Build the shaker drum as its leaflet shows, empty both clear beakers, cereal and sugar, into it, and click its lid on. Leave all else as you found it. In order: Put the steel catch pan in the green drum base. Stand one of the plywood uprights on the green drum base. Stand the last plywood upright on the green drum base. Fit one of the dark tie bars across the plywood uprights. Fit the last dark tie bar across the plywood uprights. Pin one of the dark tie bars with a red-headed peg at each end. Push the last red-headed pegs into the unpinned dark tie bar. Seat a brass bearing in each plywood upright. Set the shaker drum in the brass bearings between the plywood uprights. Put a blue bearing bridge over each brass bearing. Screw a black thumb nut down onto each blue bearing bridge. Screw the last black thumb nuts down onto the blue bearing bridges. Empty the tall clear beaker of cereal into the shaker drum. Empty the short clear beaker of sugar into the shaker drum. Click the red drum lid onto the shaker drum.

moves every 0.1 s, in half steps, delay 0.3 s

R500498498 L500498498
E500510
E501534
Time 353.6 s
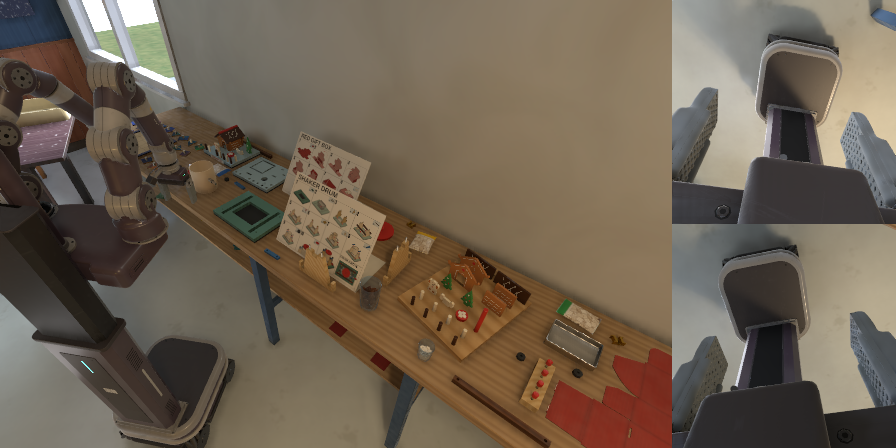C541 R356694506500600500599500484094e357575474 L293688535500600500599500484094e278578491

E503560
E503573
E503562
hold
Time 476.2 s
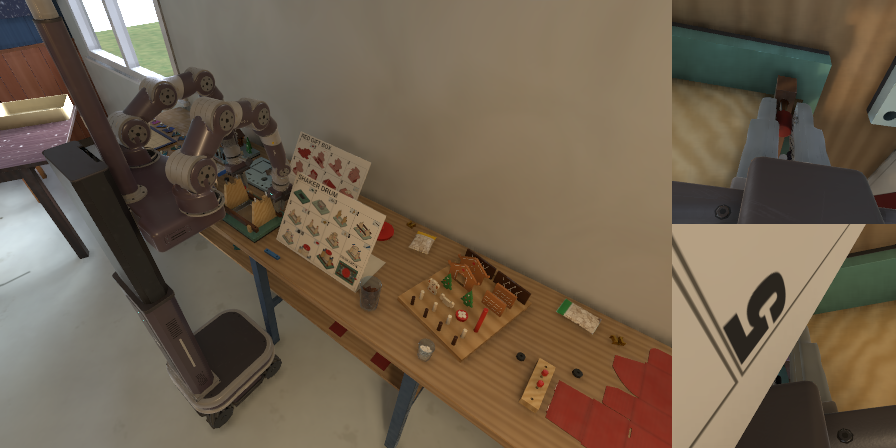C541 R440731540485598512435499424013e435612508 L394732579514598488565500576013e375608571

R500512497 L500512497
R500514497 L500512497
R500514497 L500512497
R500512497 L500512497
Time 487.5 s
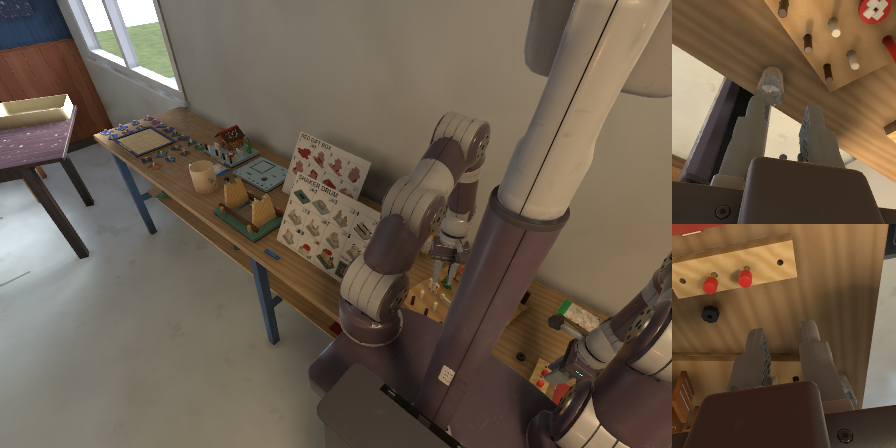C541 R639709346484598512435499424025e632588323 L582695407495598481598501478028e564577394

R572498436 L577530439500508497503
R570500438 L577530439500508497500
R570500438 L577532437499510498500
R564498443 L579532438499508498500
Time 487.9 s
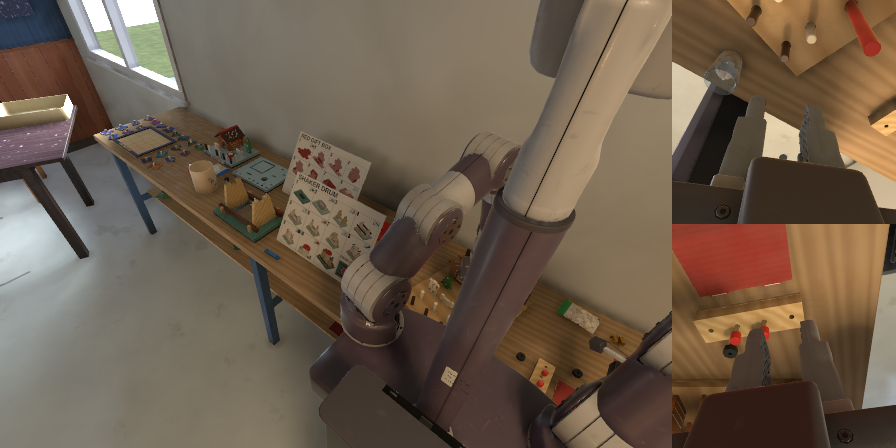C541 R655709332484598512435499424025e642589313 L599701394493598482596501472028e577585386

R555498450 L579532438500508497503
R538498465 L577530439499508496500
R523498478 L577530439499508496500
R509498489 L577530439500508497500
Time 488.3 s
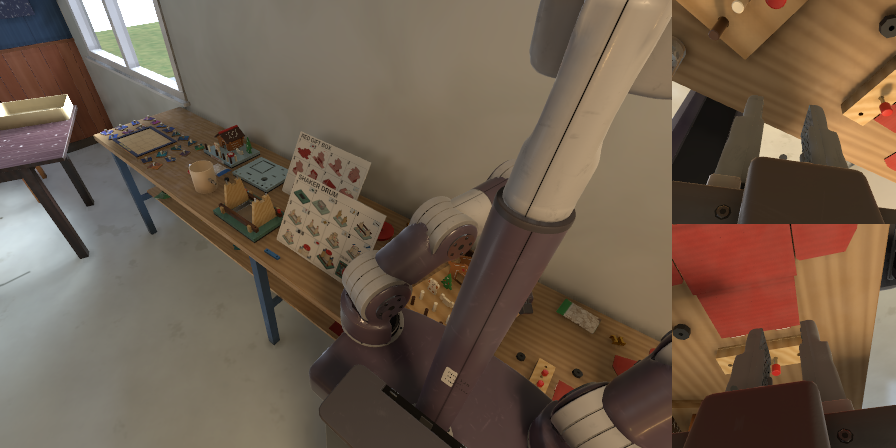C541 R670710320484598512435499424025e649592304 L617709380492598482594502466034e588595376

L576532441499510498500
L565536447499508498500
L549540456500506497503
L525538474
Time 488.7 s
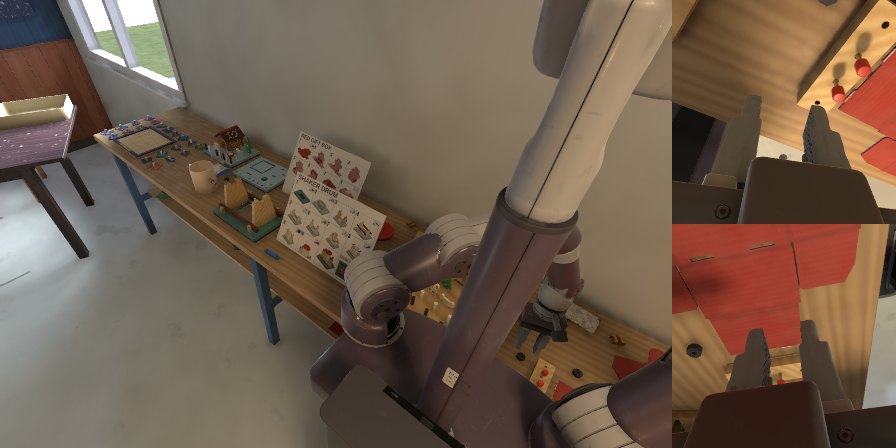C541 R675710315485598512435499424025e651593302 L635716367491598483591501459034e596609366

L505530488
L497516497
L497504500
hold
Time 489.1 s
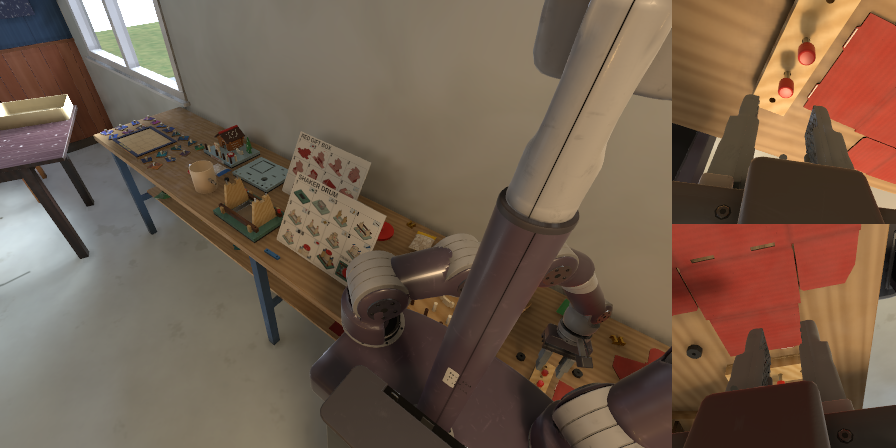C541 R675710315485598512435499424025e651593302 L644724359490598483590501456037e599620362

hold
hold
hold
hold
hold
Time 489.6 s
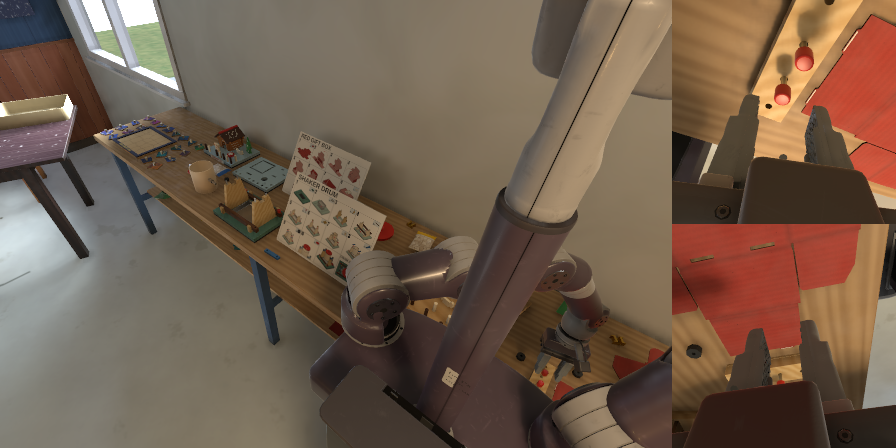C541 R675710315485598512435499424025e651593302 L644726359491598483590500456037e599621362

R496496501
R495496504 L496498501
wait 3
L497512497
L495530494
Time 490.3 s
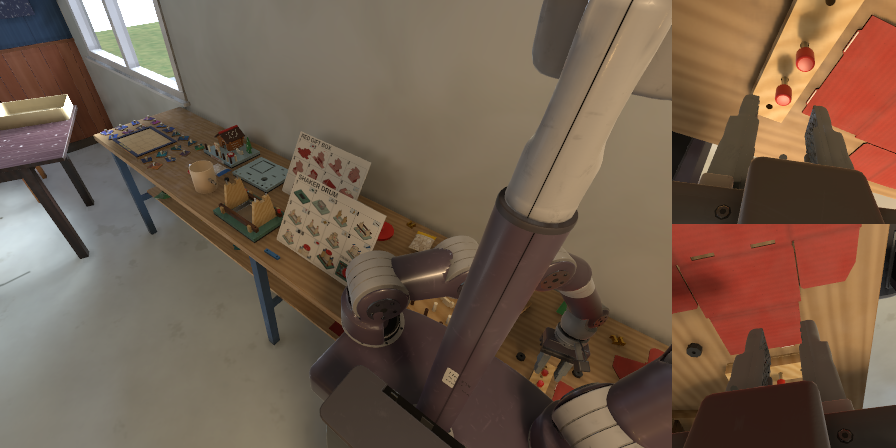C541 R675709316485598512435499424025e651592302 L643726359491598483590500456037e599621362

L494540492499500498500
L495538494
L493530495
L493520495
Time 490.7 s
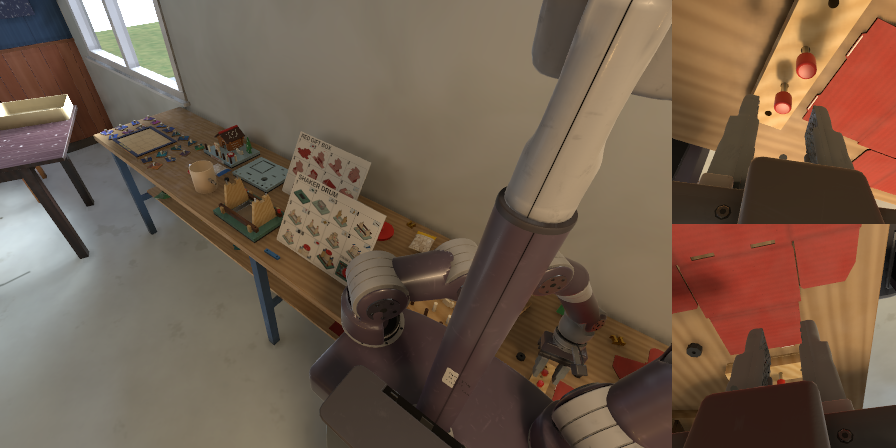C541 R675709316485598512435499424025e651592302 L643731358492598483590500456037e599626362

L495510497
hold
hold
L497498500500500500463
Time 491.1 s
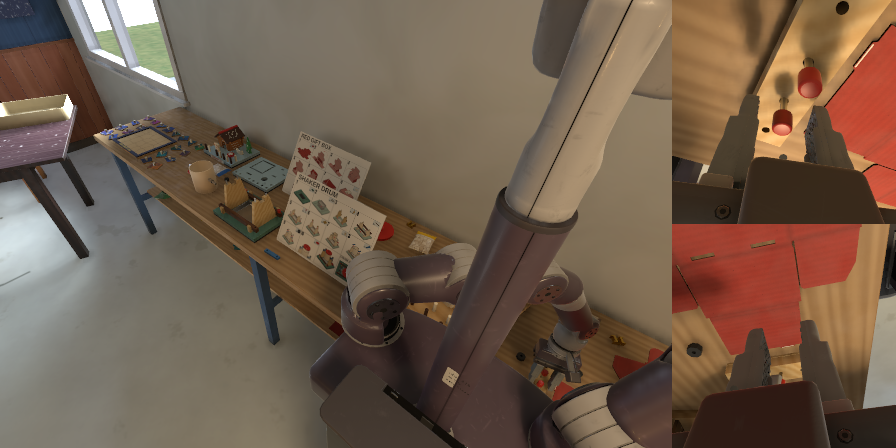C541 R675709316485598512435499424025e651592302 L642737357492598483590500456037e599630361

L497498500
hold
hold
hold
hold
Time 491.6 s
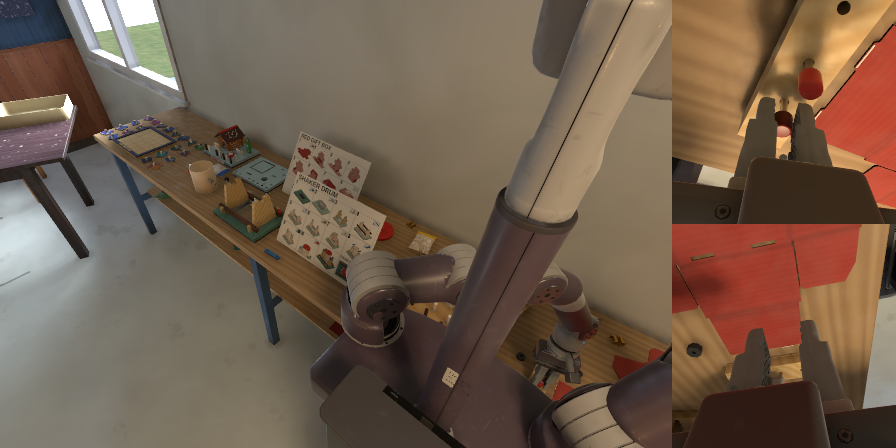C541 R675709316485598512435499424025e651592302 L642737357492598483590500456013e599631361

R486502520 L497474500
R474508543500500500504 L493452501
R462512569 L467444507
R452516588502502499500 L439450515
R445518596 L413466521
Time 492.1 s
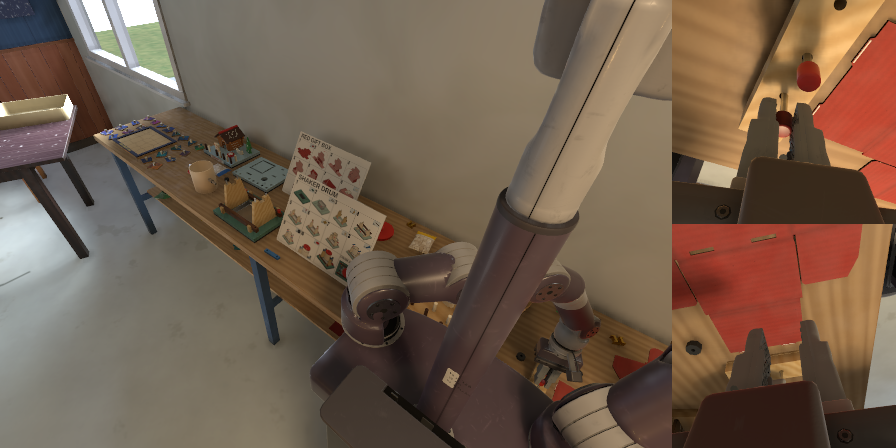C541 R672711320484598511435499424029e650593306 L642732357492598483590500456013e599625361

R444518598502500499505 L396482523
R448518599 L396488523
R450518598 L408490521
R452524586503502500500 L431494514
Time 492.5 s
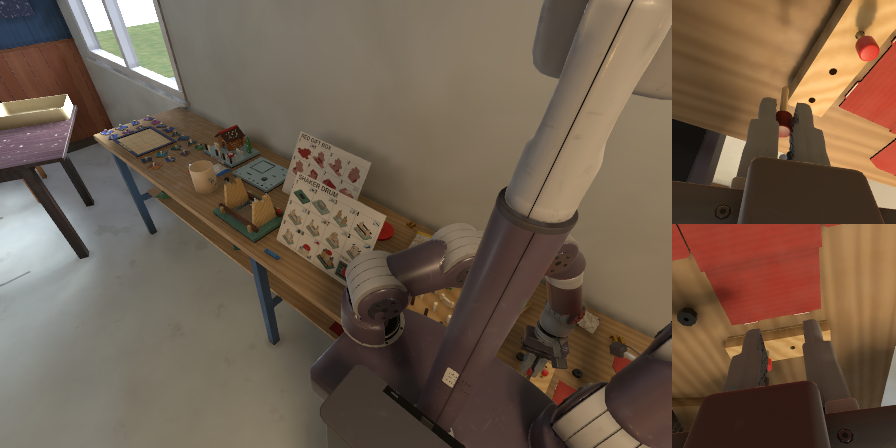C541 R663714338485598511435499424034e647595316 L629725360493598482590499456013e597612364

R460530571 L452496509501500502500
R474534543 L475498505
R487530519
R494518505
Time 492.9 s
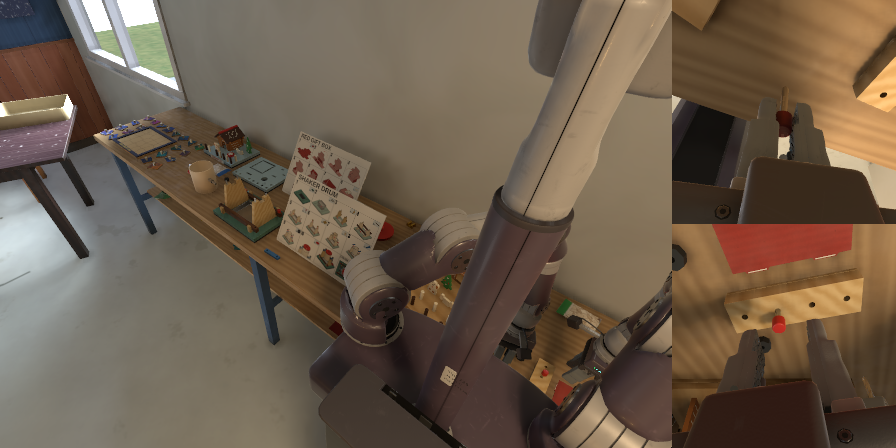C541 R652721359485598512434499425034e639601333 L611723365492598483590499456013e592602369

hold
hold
hold
R496514501
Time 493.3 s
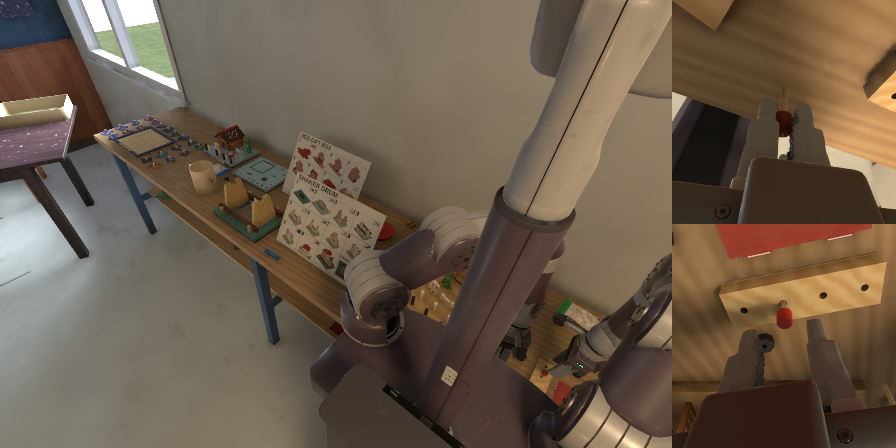C541 R651725362485598512434499425034e639605336 L610723365492598483590500456013e591602369

R493530504500498497500
R492540506
R491538505
R493530504
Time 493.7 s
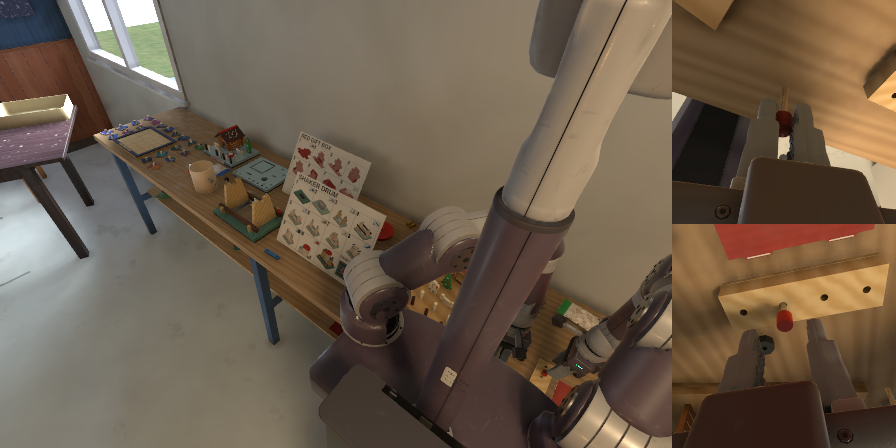C541 R650729362486598512435500424034e639608336 L610723365492598483590500456013e591602369

R494522502
hold
R497500500
hold
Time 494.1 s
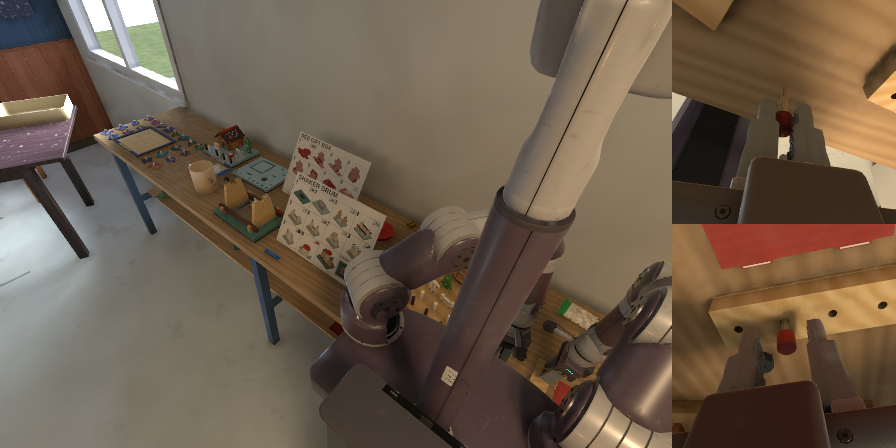C541 R649736363486598512435500424034e639615338 L610723365492598483590500456013e591602369

R497498500500500500466
hold
hold
hold
hold
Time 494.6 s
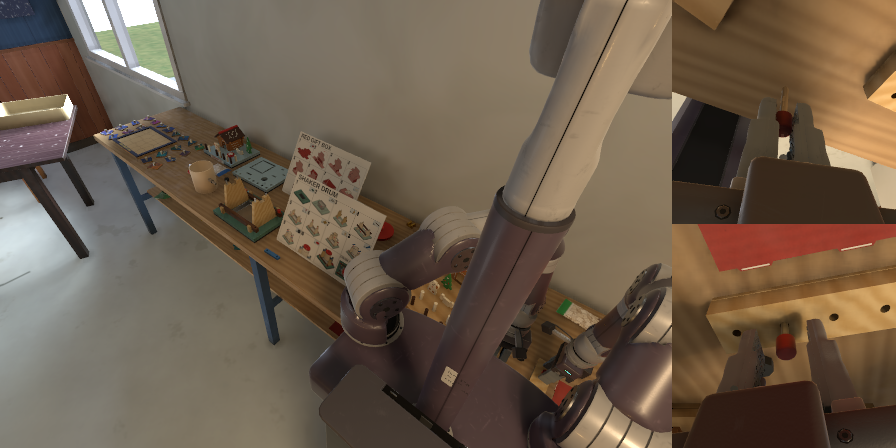C541 R649736363486598512435500424034e639616338 L610723365492598483590500456013e591602369

hold
R499480498 L485484505500484500500
R494458500 L472466511502468499500
R476438497 L455446518503450500500
R455426491 L441432524503434500500
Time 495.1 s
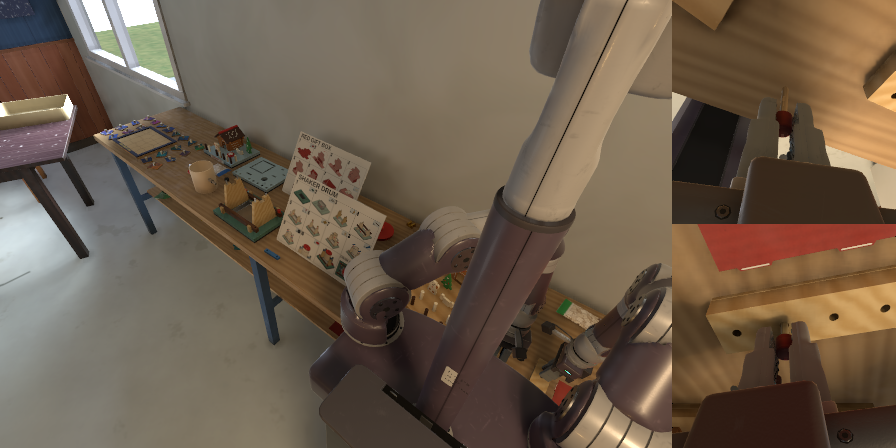C541 R649735363486598513435500424013e639614338 L609722365492598483592500460013e591600370

R441420487 L435424526503426500500
R436422486 L435424526501426502500
R433424486 L435424526500424500500
R436428486500498503500 L437428525498426501500
